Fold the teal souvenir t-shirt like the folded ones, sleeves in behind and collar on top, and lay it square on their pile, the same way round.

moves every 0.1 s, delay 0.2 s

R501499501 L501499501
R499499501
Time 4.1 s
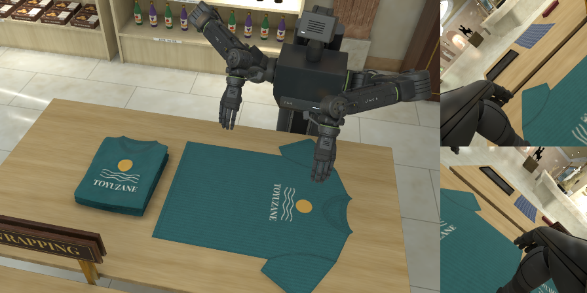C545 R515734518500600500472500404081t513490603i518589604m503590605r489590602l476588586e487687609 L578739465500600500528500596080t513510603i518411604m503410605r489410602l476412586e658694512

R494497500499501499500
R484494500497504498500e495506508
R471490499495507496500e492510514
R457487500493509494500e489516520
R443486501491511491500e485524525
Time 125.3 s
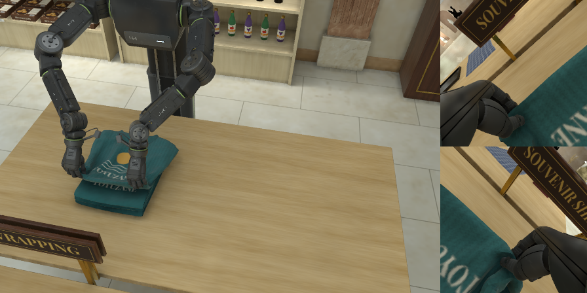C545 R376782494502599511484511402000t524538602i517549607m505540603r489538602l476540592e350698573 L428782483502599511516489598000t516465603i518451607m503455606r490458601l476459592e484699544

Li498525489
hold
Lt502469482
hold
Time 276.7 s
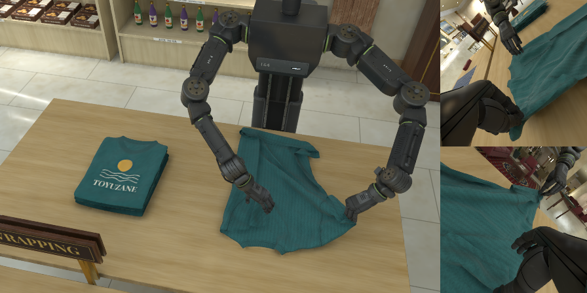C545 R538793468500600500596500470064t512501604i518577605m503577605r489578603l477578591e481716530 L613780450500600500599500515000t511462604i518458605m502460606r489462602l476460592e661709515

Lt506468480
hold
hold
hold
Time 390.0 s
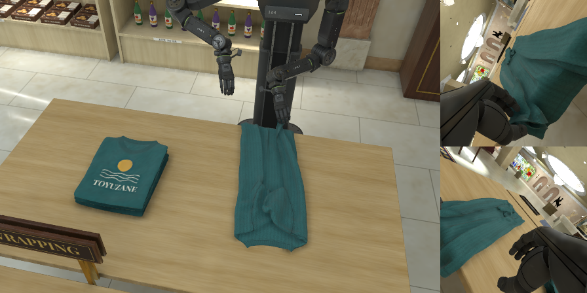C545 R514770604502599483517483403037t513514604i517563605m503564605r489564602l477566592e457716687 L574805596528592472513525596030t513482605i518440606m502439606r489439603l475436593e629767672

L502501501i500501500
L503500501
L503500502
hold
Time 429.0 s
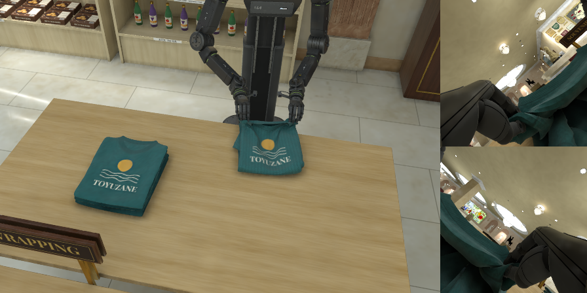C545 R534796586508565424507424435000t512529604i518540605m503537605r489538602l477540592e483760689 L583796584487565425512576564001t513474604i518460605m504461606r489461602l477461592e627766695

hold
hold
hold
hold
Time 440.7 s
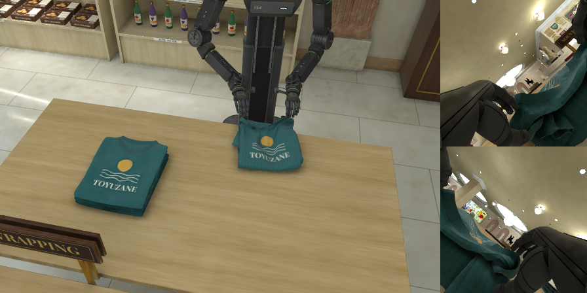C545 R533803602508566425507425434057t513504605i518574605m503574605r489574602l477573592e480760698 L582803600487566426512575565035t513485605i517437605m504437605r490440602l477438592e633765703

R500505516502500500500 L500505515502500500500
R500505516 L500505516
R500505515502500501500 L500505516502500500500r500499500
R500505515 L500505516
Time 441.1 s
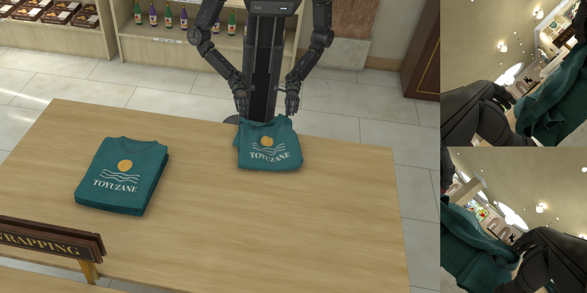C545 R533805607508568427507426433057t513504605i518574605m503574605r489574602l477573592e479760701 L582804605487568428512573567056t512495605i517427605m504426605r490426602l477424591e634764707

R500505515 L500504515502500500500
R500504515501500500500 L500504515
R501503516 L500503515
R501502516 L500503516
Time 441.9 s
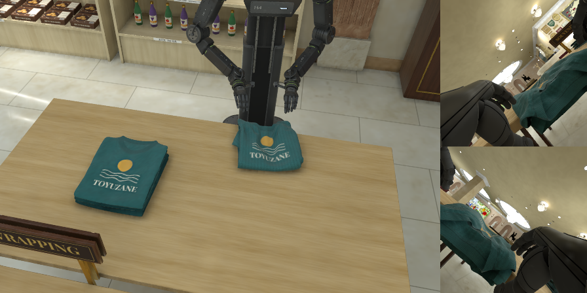C545 R534807617507569428507428431057t513504605i518574605m503574605r489574602l477573592e478759707 L583807615487570429512572569056t512495605i517426605m504426605r490426602l477424591e636763713

R500501512 L499501513
R500500510 L500501510
R500500507 L500501507
L500500504
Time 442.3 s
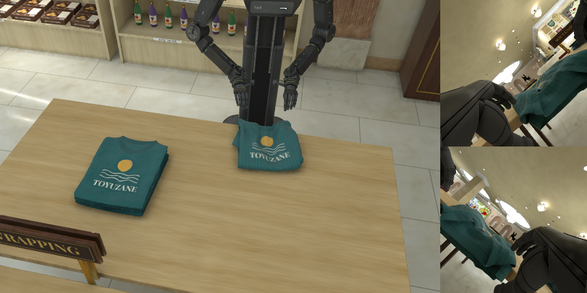C545 R534808622507569428507428431057t513504605i518574605m503574605r489574602l477573592e477758710 L582808620487570429512572569056t512495605i517426605m504426605r490426602l477424591e637762716

hold
hold
R500500501
hold
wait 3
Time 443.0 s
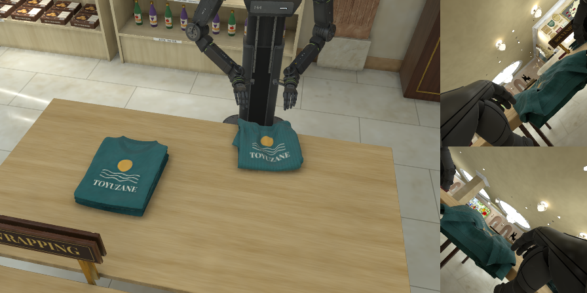C545 R534808623507569428507428431057t513504605i518574605m503574605r489574602l477573592e477758711 L583808621487570429512572569056t512495605i517426605m504426605r490426602l477424591e637761717

L501500500
R501500500
hold
L500500500
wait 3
R500499500e499503501 Le499503502
Re497505502 L500499501e499506505
Re496508503 Le499509507
Re495511504 Le499512508
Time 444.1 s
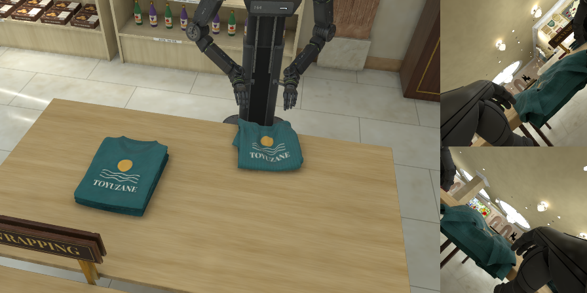C545 R534808623507569428507428431057t513504605i518574605m503574605r489574602l477573592e477758711 L583808621487570429512572569056t512495605i517426605m504426605r490426602l477424591e637762717

R500499501e494514505 Le498515510
Re493516505 L500499500e497518511
Re493518505 Le495520513
R500499500e492520504 Le494521514
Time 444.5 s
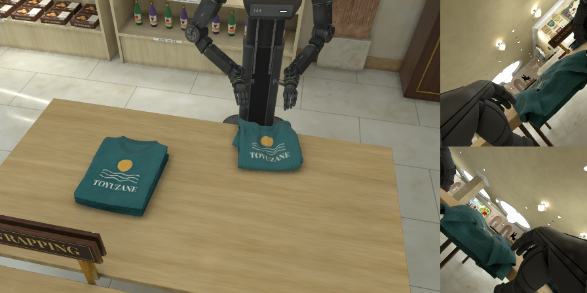C545 R534808623507570429507428431057t513504605i518574605m503574605r489574602l477573592e476762712 L583808621487570430512572569056t512495605i517426605m504426605r490426602l477424591e637765720

Re492521504 Le493523514
Re492522503 Le492523514
Re493522503 Le491524513
Re493522502 Le492524512
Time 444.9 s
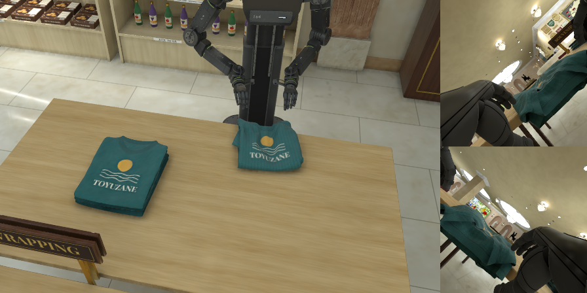C545 R534808623507570429507428431057t513504605i518574605m503574605r489574602l477573592e473768714 L582808621487570430512571569056t512495605i517426605m504426605r490426602l477424591e636772724

Re493522502 Le494524510
Re494521501 Le497523507
Re495520500 Le501521503
Re495517500 L501500500e504519501
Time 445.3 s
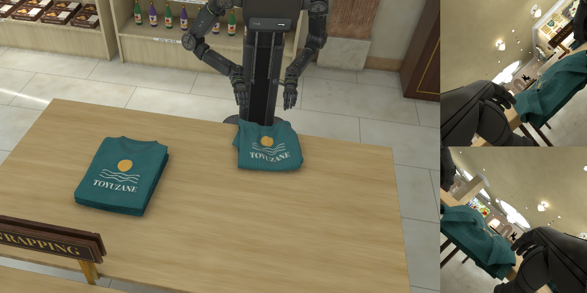C545 R534808623507570428507428431057t513504605i518574605m503574605r489574602l477573592e471776715 L583808621487570430512571569056t512495605i517426605m504426605r490426602l477424591e633780729

R500501500e496515499 Le505516499
Re497512499 Le505513498
hold
hold
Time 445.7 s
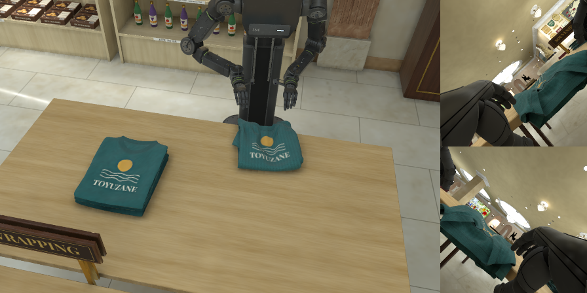C545 R534808623507570429507428431057t513504605i518574605m503574605r489574602l477573592e469782715 L583808621487570430512572569056t512495605i517426605m504426605r490426602l477424591e634787729

hold
hold
Lt500507500i500495500m500492500r500492500l500493497
Li500491499m500485499r500487499l500490495
Li501485498m500485499r499485498l499492496
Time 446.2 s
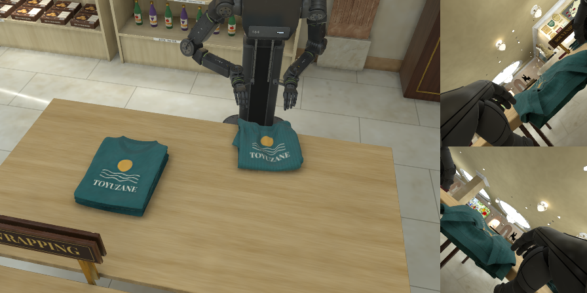C545 R534808623507569428507428431057t513504605i518574605m503574605r489574602l477573592e468783715 L583808621487570429512572569057t512496605i517426605m504426605r490425602l477424591e635789729

Li502486497m500485498r498486496l497493496
Li502486496m500485497r498486495l496491495
Li502486494m500485495r499486494l496491494
Li501486493m500486494r499488494l497492494
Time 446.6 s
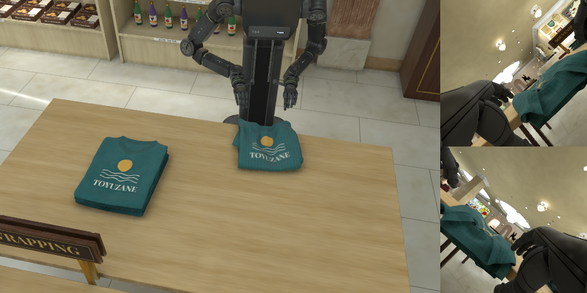C545 R534808623507569428507428431057t513504605i518574605m503574605r489574602l477573592e468783715 L583808621487570429512572569080t512502605i519410603m504408604r488408600l475413586e635789729

Li501487493m500489496r499491495
Li501488492m500493497r499494497l499496497
Li501491493m500495498r500496498l499496497
Lm500495498r500497499l499496496
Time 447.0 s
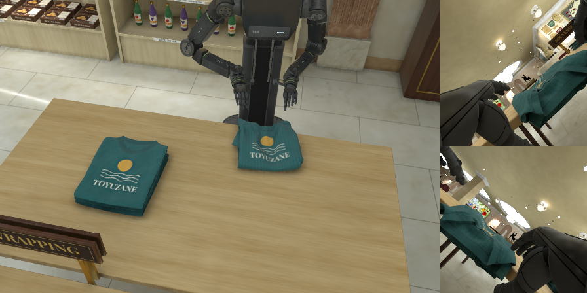C545 R534808623507569428507428431057t513504605i518574605m503574605r489574602l477573592e469784715 L583808621487570429512572569080t512503605i520394595m503391598r487394593l472406582e635789729

Lr500497499l499496496
Li500497498m500496499r500497498l499496496
Lt500501500m500496498r500496498
Rt500493500i500502501m500513500r500510500l500507497 Lm500496498
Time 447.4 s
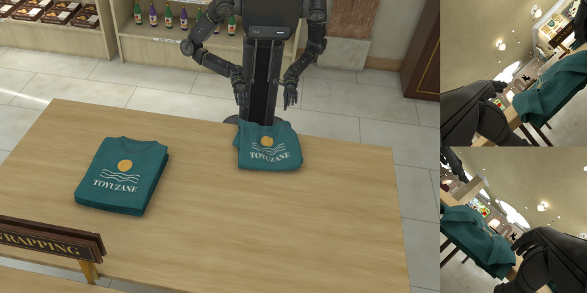C545 R534808623507569428507428431057t513504605i518574605m503574605r489574602l477573592e469784715 L583808621487570429512572569080t512503605i521388591m503385596r487389591l471403579e635789729

Ri501515497m500515499r500515498l500506498 Li500500499
Ri502515497m500515499r499515497l499505498 Lt500499500
Ri502515497m500515497r499514496l498505498
Ri502514495m500515496r499514495l498505498
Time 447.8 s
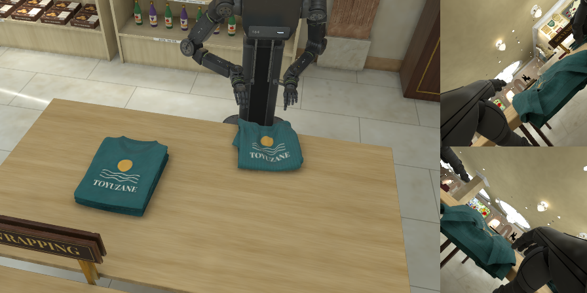C545 R534808623507569428507428431073t513499605i518582605m503586605r489585602l478577591e469784715 L583808621487570429512572569080t512504605i521387589m503381594r487385589l470400576e635789729

Ri501514494m500515495r499514494l498508496 Li500500501
Ri501511494m500513495r499512494l498507496
Ri501511493m500509496r499509495
Ri501509493m500507497r499506497l498504497
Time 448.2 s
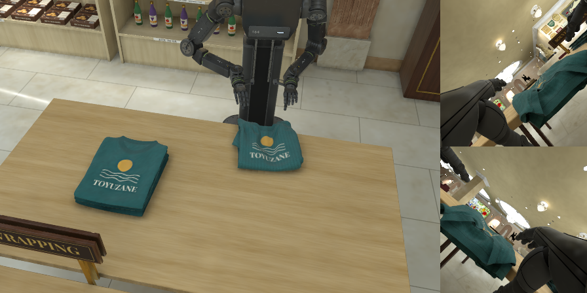C545 R534808623507569428507428431081t513497605i520600599m503604601r488602596l475584588e469784715 L583808621487570429512572569080t512503605i521386589m503380594r487385589l470400576e635789729

Ri501509493m500505498r499505497l499504497
Ri500506495m500504499r500504498
Rm500504499r500504498l499505497
Rm500504498r500503498
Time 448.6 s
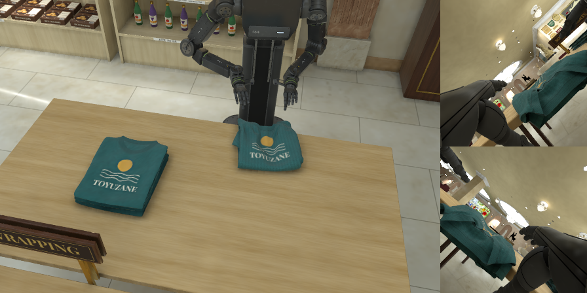C545 R534808623507569428507428431081t513497605i521611591m503613597r487611591l474586587e469784715 L583808621487570429512572569080t512503605i521387590m503380594r487385589l470400576e635789729

Rm500505498
Rt500499500m500504498l499504497
R501500501l499504497 L500501501499500500500
R501501501499501500500 L500501501498500500500
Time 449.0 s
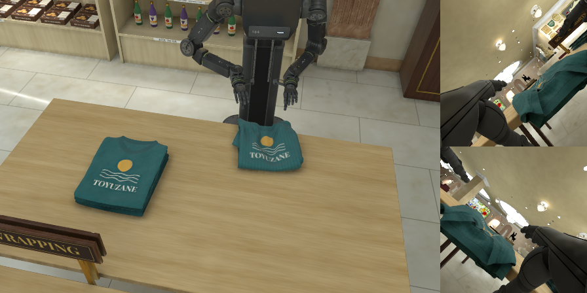C545 R534808623507569428507428431081t513497605i521613589m503619595r487614589l473590584e469784715 L583808621487570429512572569080t512502605i521387590m503380594r487385589l470400576e635789729

R501502501497501500500l499504497 L500502500497500501500
R500502500495502499500t500501500l498504497 L500503500495500501500
R500503500493502499500l498504497 L500505499493500501500
R501504499491503499500l499504496 L499507499492500501500e498504499
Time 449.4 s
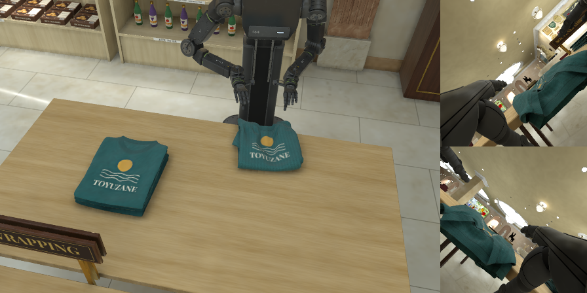C545 R534809623507568427507427432081t513496604i521613589m503620594r487614589l473594582e469784715 L583808621487568428512573567080t512502605i521387590m503380594r487385589l470400576e633789730

R501505498490503499500l499504496 L498508497491501501500e508505490
R501506497490503499500l499504496 L498508496490501501500e518506483
R501506497490503499500 L498508495490501502500e522504477
R501506496490503499500l499503497 L499507494489501502500e522504474
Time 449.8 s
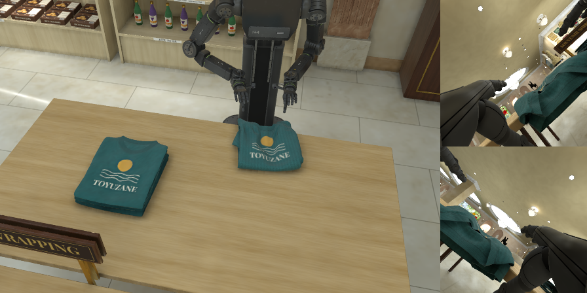C545 R534810622505560420504420440081t513497604i521613589m503620594r487614589l471597579e472786716 L582810620486561422511579560080t512502605i521387590m503380594r487385589l470400576e632790730

R501506496490504499500 L499507494489501502500
R501506495490504499500 L499508493489501501500
R501506495490504499500 L498508493490501501500
R501505494490503499500 L498508492490501501500
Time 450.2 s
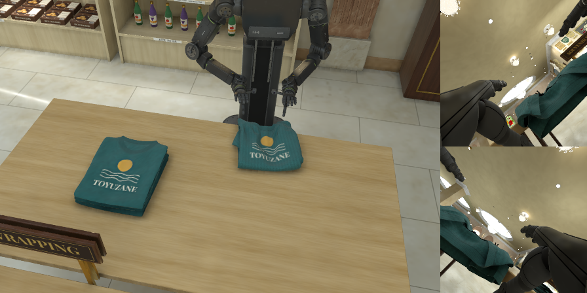C545 R534812620502550414501414450081t513497604i521613589m503620594r487614589l470601575e475788714 L581813618484550415509587549080t512502605i521387590m503380594r487385589l470400576e639791721

R500505494490502500500 L498508491490501501500
R500505493490501500500 L499508490491501501500
R500506491491500500500 L498509488491501502500
R499506489491500500500 L498508487491500502500
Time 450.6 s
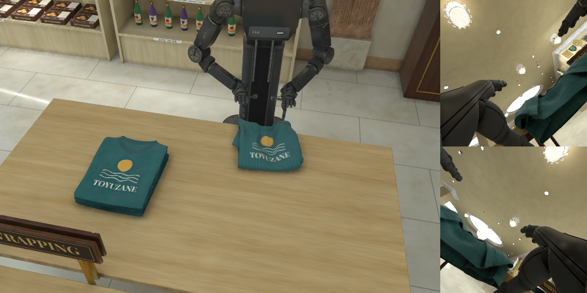C545 R534813618499540408500408460081t512497604i521613589m503620594r487614589l470601575e478790711 L581815615482539410508592538080t512502605i521387590m503380594r487385589l470400576e641793713

R499506488492500500500 L498508485491500501500
R499505487491500500500 L498508484492500501500
R499506486492500499500 L497508483492500501500
R499505485492500499500 L497508483492500501500
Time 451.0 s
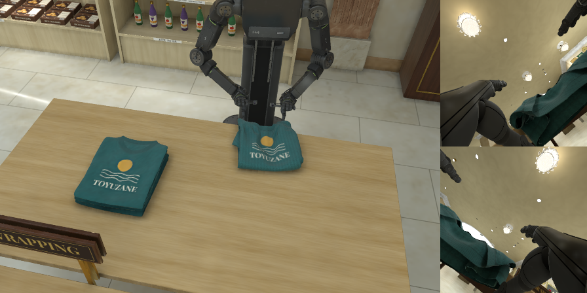C545 R533815614499530405500405470081t512497604i521613589m503620594r487614589l470601575e481792707 L580818610481529406506596528080t512502605i521387590m503380594r487385589l470400576e639794705

R499504487493500500500 L498507484493500501500
R499503489494500500500 L498506487495500501500
R500502492496500500500 L499504490496500501500
R500502495497500500500 L499502494
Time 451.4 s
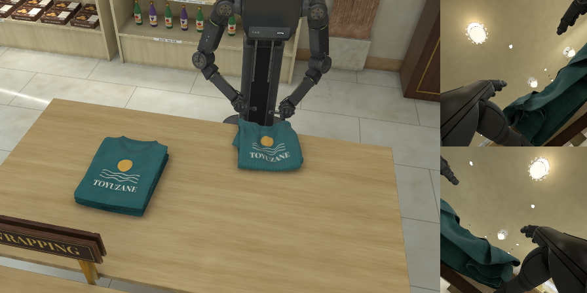C545 R533816609499521402500402479081t512497604i521613589m503620594r487614589l470601575e484793701 L579820604481520404504598520080t512502605i521387590m503380594r487385589l470400576e635796696

L500501497
R500500500
hold
hold
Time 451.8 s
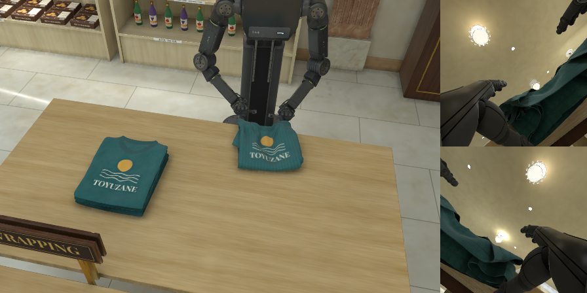C545 R533817607499517402500402483081t512497604i521613589m503620594r487614589l470601575e486794698 L578821602481517403503599517080t512502605i521387590m503380594r487385589l470400576e632796692

hold
R500500500 L500500500
hold
R500500499 L499500499
R500499498 L499500498
R500499498 L499500497
R500499497 L499500496
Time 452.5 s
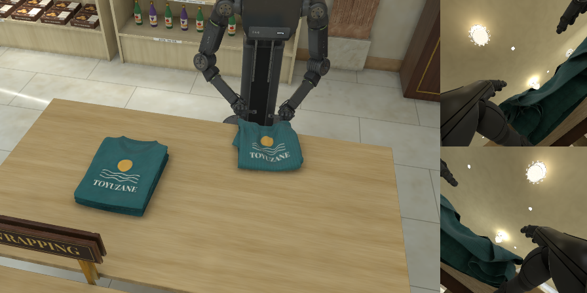C545 R533817607499517402500402483081t512497604i521613589m503620594r487614589l470601575e486794698 L578821601481517403503598517080t512502605i521387590m503380594r487385589l470400576e632796692

R500500496 L499500496
R500500495 L499500495
R500500495 L499500494
R500500495 L499500493
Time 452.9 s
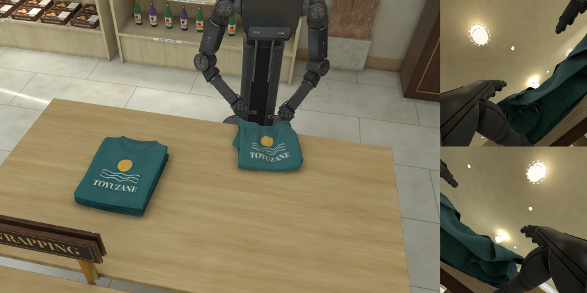C545 R532817605499517402500402483081t512497604i521613589m503620594r487614589l470601575e486794697 L578822600481517403503598517080t512502605i521387590m503380594r487385589l470400576e631796691

R500500494 L499500492
R500500494 L498500492
R500500494 L498500491
R500499493 L498500492
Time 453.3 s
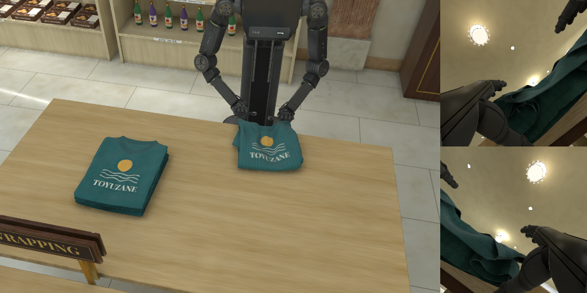C545 R532817603499517402500402483081t512497604i521613589m503620594r487614589l470601575e487794695 L577822597481517403503598517080t512502605i521387590m503380594r487385589l470400576e630796689

R500499493500499500500 L499500492
R500499493 L498500491
R500500494 L498500491
R500500493 L498499491
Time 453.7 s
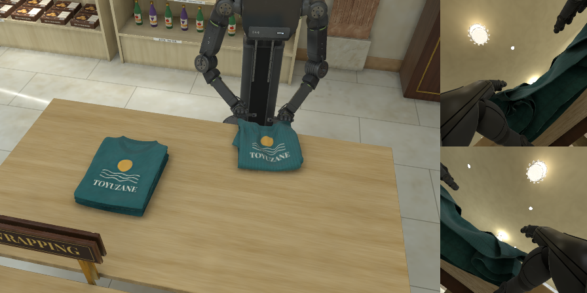C545 R532817601499517402500402483081t512497604i521613589m503620594r487614589l470601575e488794694 L576822594481517403503598517080t512502605i521387590m503380594r487385589l470400576e628796686

R500499493 L498499490
R500499492 L498499489e498498486
R500499492 L498499489e497498486
R500499492 L499500489
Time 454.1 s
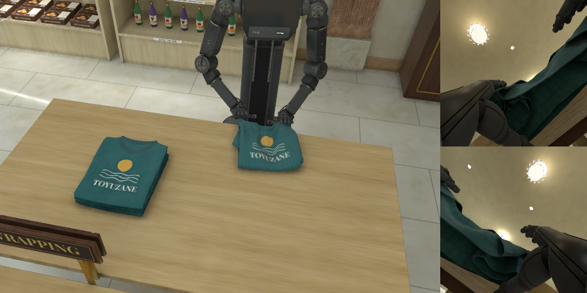C545 R532817598500517402500402483081t512497604i521613589m503620594r487614589l470601575e488794692 L575822591481517403503598517080t512502605i521387590m503380594r487385589l470400576e627796683

R500499492 L499499490
R499499493 L499499491
R499499494 L499499492
R500498497 L499499495
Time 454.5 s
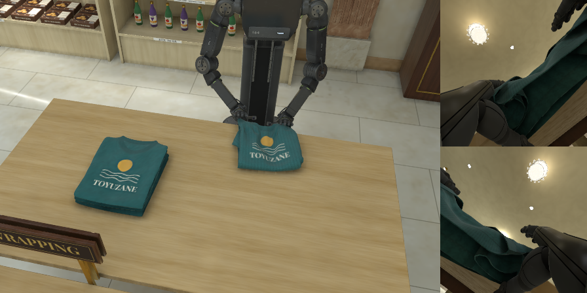C545 R532817595500517402500402483081t512497604i521613589m503620594r487614589l470601575e489793690 L575822587481517403503599517080t512502605i521387590m503380594r487385589l470400576e625795679

L499498498
R501495502 L500495501e506498497
R500493504 L501492503
R501491505 L501490504
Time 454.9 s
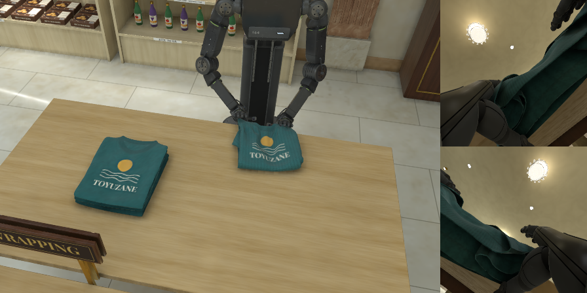C545 R532817594500518402500402482081t512497604i521613589m503620594r487614589l470601575e489793689 L574822585481517403503598517080t512502605i521387590m503380594r487385589l470400576e624795677

R501491505501500500500 L501490506
R501492505 L501491507
R501493505502500500500 L502492508501501500500
R501494505 L502493508
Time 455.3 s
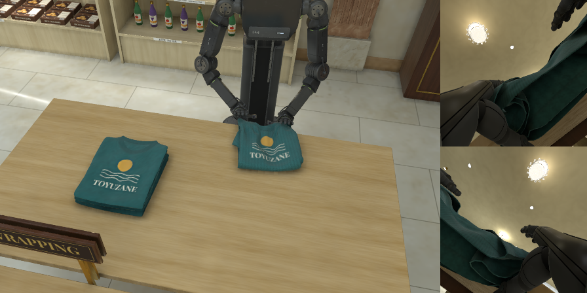C545 R532814595500518402500402482081t512497604i521613589m503620594r487614589l470601575e488793690 L574819586481518403503598517080t512502605i521387590m503380594r487385589l470400576e627794678

R501494505502500500500 L502493508502500500500
R501494505502500500500 L502493508
R501494505502500500500 L502493508502500499500
R500494504502500500500 L501493508
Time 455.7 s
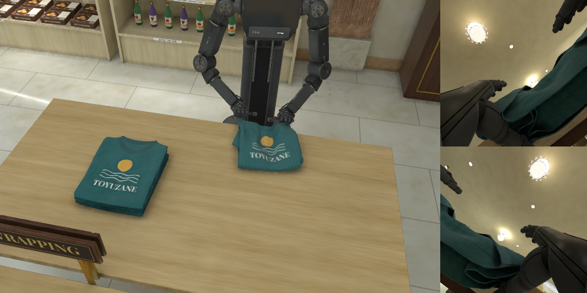C545 R532813597499521402500402479081t512497604i521613589m503620594r487614589l470601575e486793692 L575817589480519404504598519080t512502605i521387590m503380594r487385589l470400576e631795681

R500494504503500500500 L501492507502500499500
R500494503503500500500 L502491507502500500500
R501493503503500501500 L502490506503500500500
R500492502503500500500 L502490506503500500500
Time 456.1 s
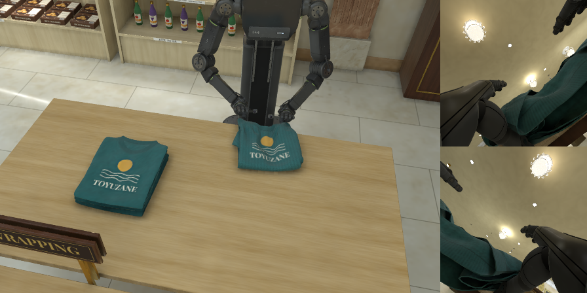C545 R532811598500524403500403476081t512497604i521613589m503620594r487614589l470601575e484793694 L576814591481522404505598521080t512502605i521387590m503380594r487385589l470400576e634795684

R500493502504500500500e498500508 L501491505503500499500
R500493502504500500500 L501490504503500499500
R501493501504500500500 L501490503504500499500
R500493500504500500500 L501491501504500500500
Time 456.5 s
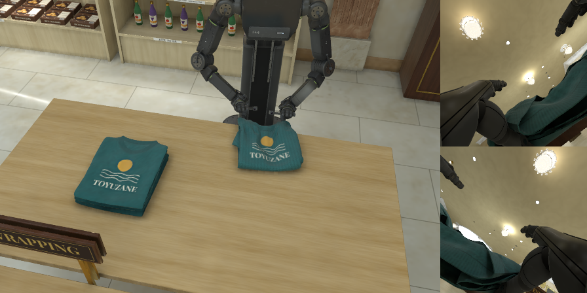C545 R533809598500528404500404472081t512497604i521613589m503620594r487614589l470601575e483792696 L576811592481526405505597525080t512503605i521387590m503380594r487385589l470400576e637794687

R500494499505500500500 L501491499504500500500
R500494498505500501500 L500492498504500500500
R500494497505500501500 L499492497504500499500
R500494496504500500500 L500493497504500499500
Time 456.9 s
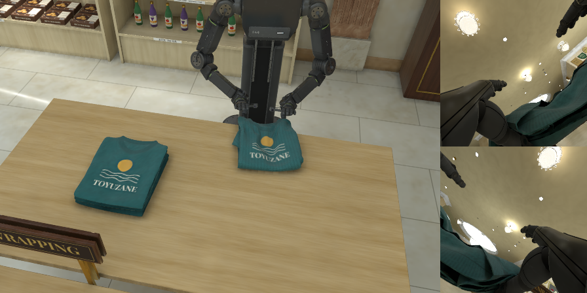C545 R533807598499533406499406467081t512497604i521613589m503620594r487614589l470601575e482792698 L577809593481530407506595530080t512503605i521387590m503380594r487385589l470400576e638794689

R500495496503500500500 L499493497503500499500
R500496497503500500500 L500494497503500500500
R500497497503500500500 L500495496502500500500
R500497498 L500496497502500500500
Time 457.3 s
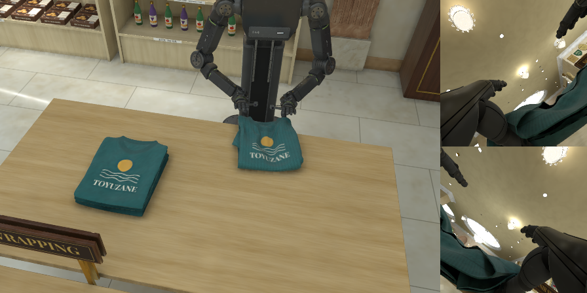C545 R532806597499538407500407462081t513497604i521613589m503620594r487614589l470601575e482792699 L576807591481535408507594534080t512503605i521387590m503380594r487385589l470400576e638794690

R500497498502500500500 L499496498
hold
L500498499
L500499500
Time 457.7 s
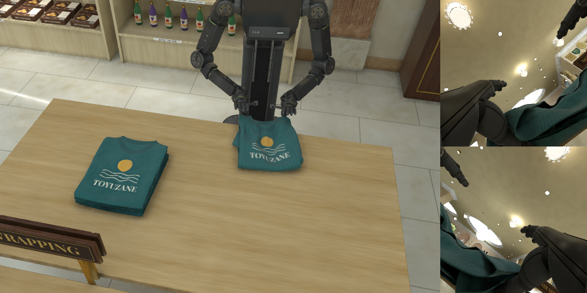C545 R532805596500540408499408460081t513497604i521613589m503620594r487614589l470601575e482792699 L576805590481537409507593536080t512503605i521387590m503380594r487385589l470400576e638795691

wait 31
R500499500501500500500t500498500i499495505m500492505r501492506l502497503 L500499500501500500500t500502500i500504503m500508505r501508505l501502502
R500498500502500500500t500501500i497468516m500465511r503471513l506484512 L500499500502500499500t500499500i497529516m500535511r503529513l506516512
R500498499503500500500l506484512 L500498499503500499500t500499500l506515511
R500497499504500500500i498475510r502480507 L500497499504500499500t500499500i497525510r502520507
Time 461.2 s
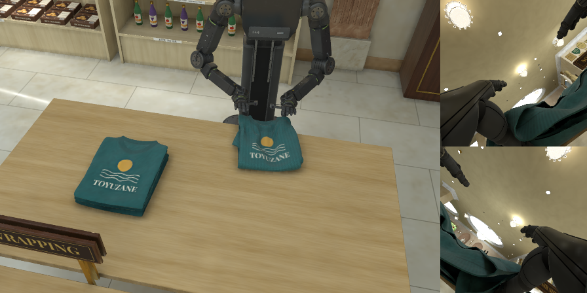C545 R532805595500541409500409459081t513496604i521613590m503619595r487613590l470600576e482792699 L576805590481537409507593536080t512503605i521388590m503382595r487387590l471400576e638795691

R500497499505500501500r501491502 L500496499505500499500r500509501
R500497499506500501500m500494500r500495501 L500496499505500499500t500501500i500503500m500501500r500507500l500503502
R500497498506500500500t500504502i500494501m500498501r500492500l501496502 L500497498505500499500t500493501i500504501m500503500r500507500l500504502
R501497498506500500500t500498500i499500500m500498500r500499500l500501500 L500496498505500499500t500501499i500501500r500501500l500501500
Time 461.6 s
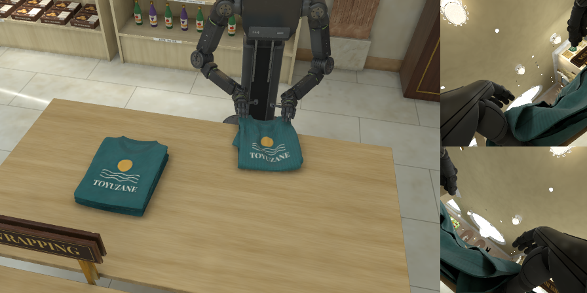C545 R532804595500545411500411455073t513498605i518582605m503586605r490585602l476585587e482792699 L576805589482541411508591540073t513502605i517418605m503415605r490415602l477417588e637795692

R501496498506501500500t500503500i500497500m500498500r500497500l500497501 L500497498505500500500t500495501i500506501r500503500l500503501
R501496499506500501500t500513501i500494501m500495500r500497500l500495502 L500496498505500500500t500487501i500510501m500505501r500504500l500503501e488504508
R500496499506500501500t500498499i500502500m500499500r500501500l500499500 L499497498505500499500t500502500i500498500m500501501r500499500l500497499e487504508
R500497499506500500500t500496499 L499496498505500499500m500501500
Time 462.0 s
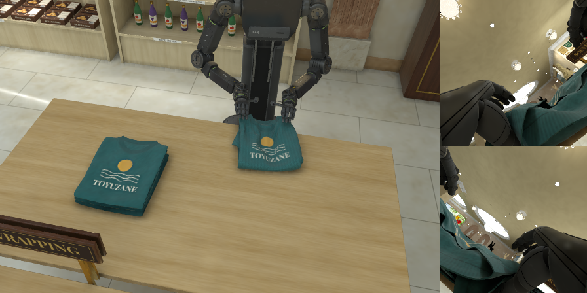C545 R532804594499551414499414449070t513498605i517579606m503582605r490581602l477583589e483793700 L576804588482547413510588546069t513501605i517421605m503418605r489420602l477421590e635796694

R500497499505500500500 L500497499504500499500t500510498i500493499
L500498500503500500500t500504499
R501498500502500500500
hold
